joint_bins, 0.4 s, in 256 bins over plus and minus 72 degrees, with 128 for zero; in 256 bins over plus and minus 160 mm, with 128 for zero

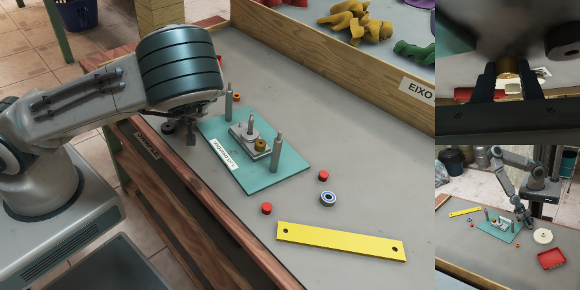R joints 62 58 56 132 24 1 70, 490 44 28, 37 61 -70, -86 51 -1, 28. Torso joints 494. Base. Camera 15 -579 661, 50 51 -70, 71 -70 0

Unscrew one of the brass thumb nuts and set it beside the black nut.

128 128 128 128 128 128 128 100 128 128 128 128
